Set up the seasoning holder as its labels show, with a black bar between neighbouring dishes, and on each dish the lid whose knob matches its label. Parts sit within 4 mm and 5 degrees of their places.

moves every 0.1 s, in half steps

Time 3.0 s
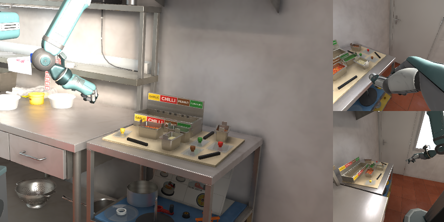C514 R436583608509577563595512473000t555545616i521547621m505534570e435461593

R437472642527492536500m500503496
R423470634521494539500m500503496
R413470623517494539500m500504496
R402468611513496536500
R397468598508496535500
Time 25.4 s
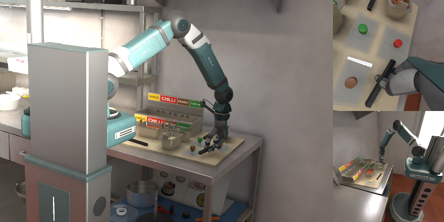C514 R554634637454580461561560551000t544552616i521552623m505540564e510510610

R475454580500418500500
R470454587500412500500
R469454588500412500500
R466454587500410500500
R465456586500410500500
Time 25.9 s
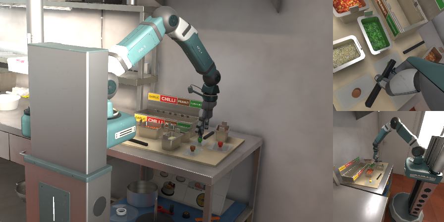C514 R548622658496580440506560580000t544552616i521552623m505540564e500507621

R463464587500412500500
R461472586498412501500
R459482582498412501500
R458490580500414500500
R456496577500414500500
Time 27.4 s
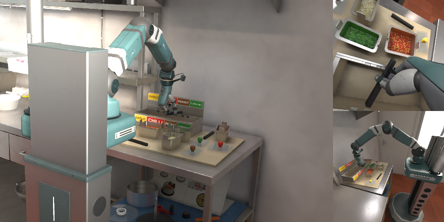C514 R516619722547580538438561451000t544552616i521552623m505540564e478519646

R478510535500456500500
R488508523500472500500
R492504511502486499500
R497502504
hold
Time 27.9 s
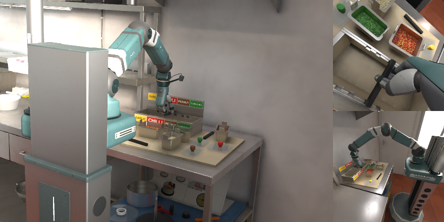C514 R512621728537579548451561438000t544552616i521552623m505540564e476522648

R502500499500500500500
hold
hold
R502504499
R503508501
R503510501502502499500
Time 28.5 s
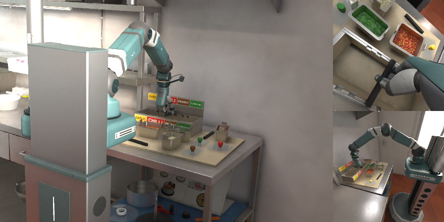C514 R512622728537579548451561438000t544552616i521552623m505540564e477522648

R502510499
R499508498
R496506500500498500500
R494506501
R494506501
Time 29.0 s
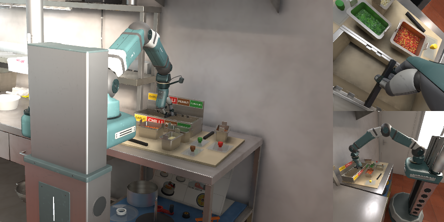C514 R512623728538579549451562438000t544552616i520551622m505540564e476523649

hold
R499504498
R501504497
R503504496
R504504498
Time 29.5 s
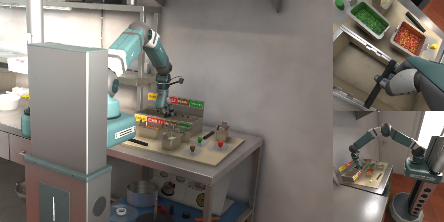C514 R512624728538579549451562438000t544551616i520550622m505540564e476523649

R505502502500502500500
R505502504
R503504505
R501504506
R498504505500498500500
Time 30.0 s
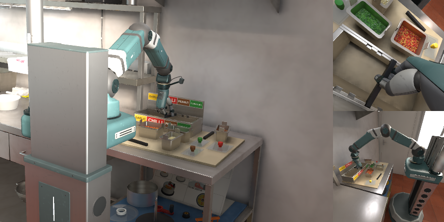C514 R512624728538579548451561438000t544552616i520551622m505540564e477524649

R497504504
R497506504
R498508501
R499510498
R499510498
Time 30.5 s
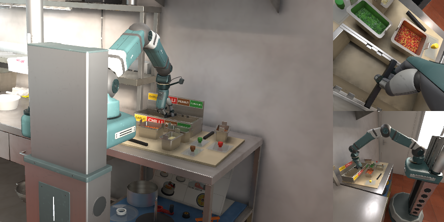C514 R512625728537579549451561438000t545551616i520549622m505540564e477524649

hold
hold
R500502500
R502494499
R502488499
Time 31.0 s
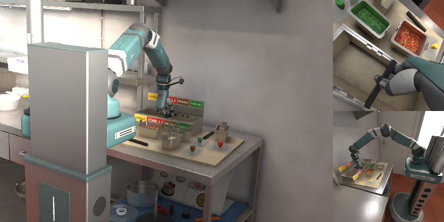C514 R512624728537579549451561438000t545552616i520550622m505540564e477524649

R501486497
R499486498
R500490500
R500494500
hold
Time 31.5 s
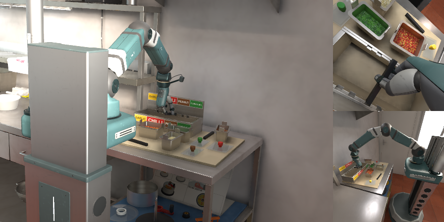C514 R512622728537579549451561438000t544552616i521552623m505540564e476522648

hold
R497500499511502496500
R497500499521502493500
R497498499525502491500
R497500499521502493500
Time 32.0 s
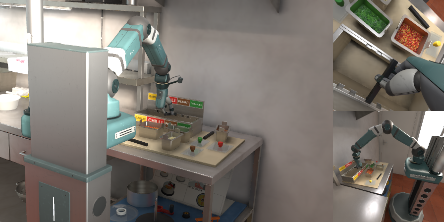C514 R512622728541571557453570447000t544552616i521553623m505540564e475517646

R500502500511500496500
R500500500
hold
hold
R502502499
R504506498500502500500
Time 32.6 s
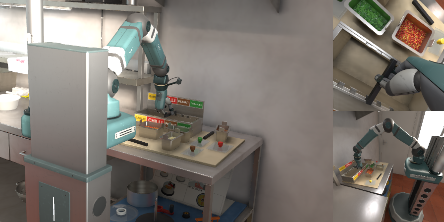C514 R512622728543567561455574450000t544552616i521553623m505540564e475515644

R504508498
R500508500
R498508501
R496506500
R494504501500498500500
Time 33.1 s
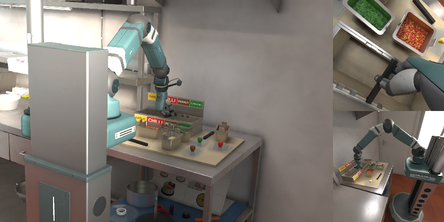C514 R512623728543567560454574451000t544552616i521552623m505540564e475516645

R494504501
R497504499500500500500
R498504496
R501504497
R504504498t496504499
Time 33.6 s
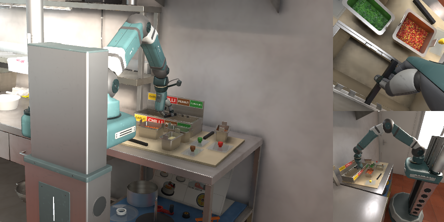C514 R512624728543567561454574450000t544551616i521552623m505540564e475516645

R503504501
R502504504
R501504506
R499504507
R498506505
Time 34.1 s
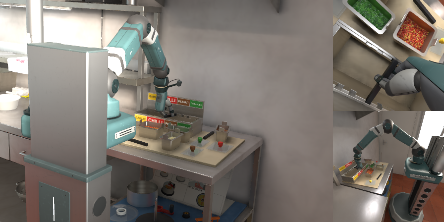C514 R512624729543567560454574450000t545552616i521551622m505540564e475517645

R498508505
R497510504
R497512499
hold
hold
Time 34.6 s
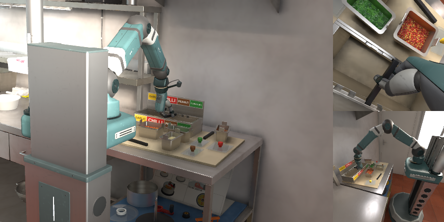C514 R512625728543567561454574450000t545551616i520549622m505540564e475517646

R498508501
hold
hold
Rt504490503i500501500
hold
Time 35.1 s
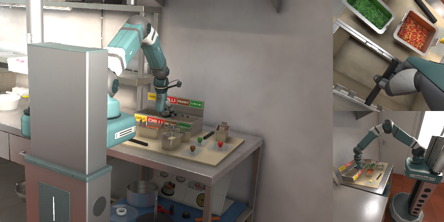C514 R512625728543567561454574450000t546549617i520548621m505540564e475517646

Rt504490503
Rt505492501
Rt504499499i500499500
Rt501504499
Rt500506499
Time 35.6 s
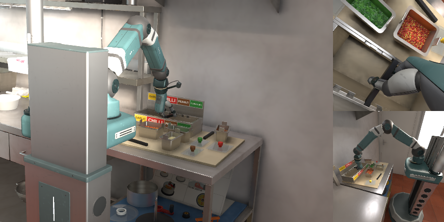C514 R512626728543567561454574450000t552539619i520549621m505540564e475517646

Rt500505499
Rt500503499
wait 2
R502500499
R504500498
R504500500500498500500
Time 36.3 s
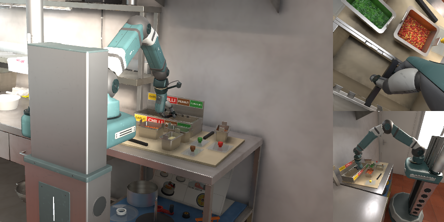C514 R512626728543567561454574450000t552545618i520548621m505540564e475517646

R504500500
R504500500500498500500
hold
R502500499
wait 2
R498500501
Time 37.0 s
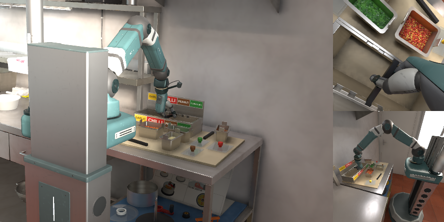C514 R512626728542567561455574450000t552545618i520549621m505540564e476517646

R495500503500498500500
hold
hold
hold
Rt503500499
R498496501
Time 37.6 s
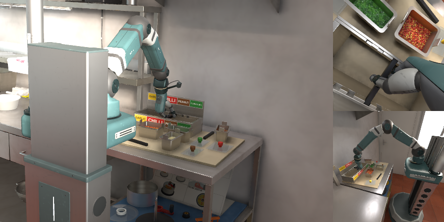C514 R512626729542567561456574449000t553545617i520548621m505540564e475517646

R498490501
R497484499
R494480494500504500500
R491476487499510503500
R484476470498522505500
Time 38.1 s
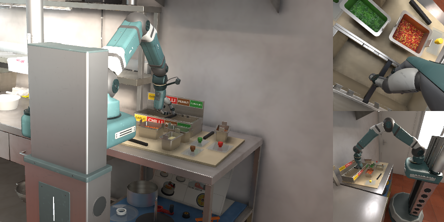C514 R510621727544568559452573452000t555545617i520548621m505540564e474514644

R474478453498532508500
R462482436497546511500
R456484424497556511500
R455488418497560511500
R455490415495562512500
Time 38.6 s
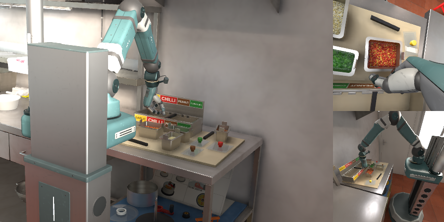C514 R500617707559574533429567479000t555545617i520548621m505540564e469502636

R457496418494562510500
R460500424494564510500
R463510429493566508500
R466520434493566508500
R469532439493566508500
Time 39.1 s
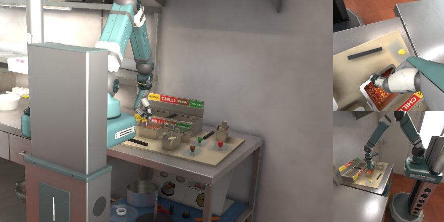C514 R491619687561579496422561517000t555545617i520548621m505540564e465495629

R472540440492568507500
R473546442494566506500
R475546447495560503500
R479542457495550503500
R484534468496538502500
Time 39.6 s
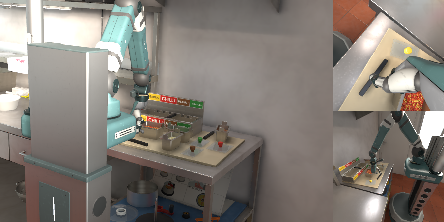C514 R483631671544580459442560556000t555545617i520548621m505540564e466497631

R491524480498522501500
R496512489498510501500
R498504496
hold
hold
hold
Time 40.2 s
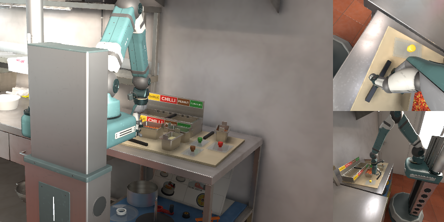C514 R482633668540580455446560559000t555545617i520548621m505540564e467499633

R500510500t500499500
R500520500
R498526501
R499528503t500501500
R500524500
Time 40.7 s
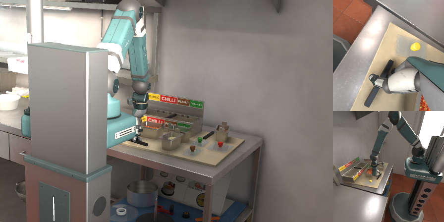C514 R482639669540580455446560559000t555544617i520548621m505540564e467502636

R500518500
Rt500499500
hold
Ri500502501
Rt500501500
Rt493506500i500501501
Ri501500501
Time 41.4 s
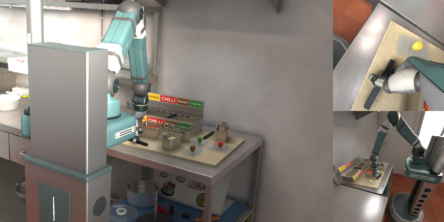C514 R482641669540580455446560559000t554546617i520547621m505540564e468503637

Rt493504501
Rt493502501i501501501
Rt493502501i500503501
Rt493501501
Rt493502501
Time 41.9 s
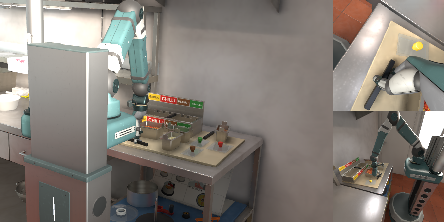C514 R482641669540580455446560559000t546549618i521546621m505540564e468503637

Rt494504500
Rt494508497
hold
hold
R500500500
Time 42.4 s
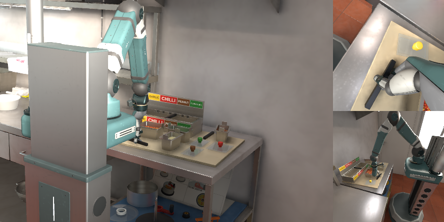C514 R482641668540580455446560559000t545551617i521547621m505540564e468503637

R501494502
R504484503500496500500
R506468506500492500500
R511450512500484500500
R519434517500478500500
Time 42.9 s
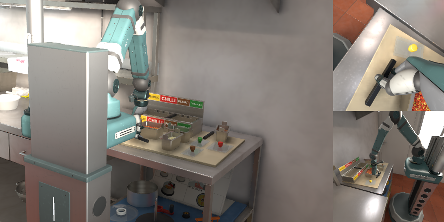C514 R483636670542580457444560557000t544553616i521551623m505540564e467500634

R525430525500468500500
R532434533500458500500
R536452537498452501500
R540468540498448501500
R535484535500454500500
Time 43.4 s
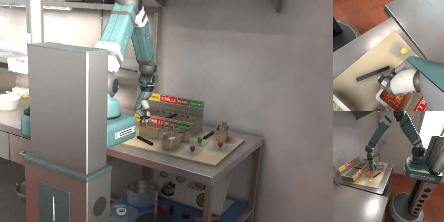C514 R492619680556580477426560529000t540557615i521549622m505540564e467495629

R517496518500476500500
hold
hold
R500500500500500500500t498495503i500498499
Rt500490505
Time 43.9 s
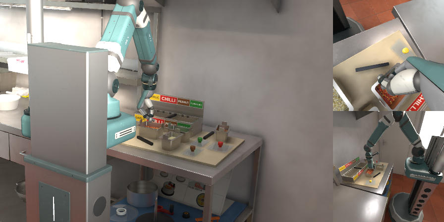C514 R495619682558580483423560521000t539557615i521549622m505540564e468496629

hold
Rt500493503
Rt500496502
hold
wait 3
R500498500500506500500t506500499
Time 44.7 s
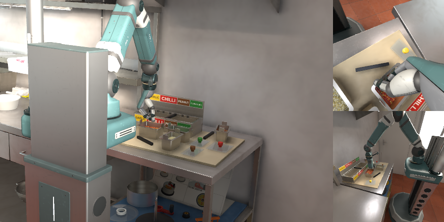C514 R495619682558580483423560521000t539545621i521547621m505540564e468496630

R502498499500512500500
R504500498500526500500t506500499
R504502498500540500500t505500498
R505504497500556500500t505500498
R506506494500566500500t505500498
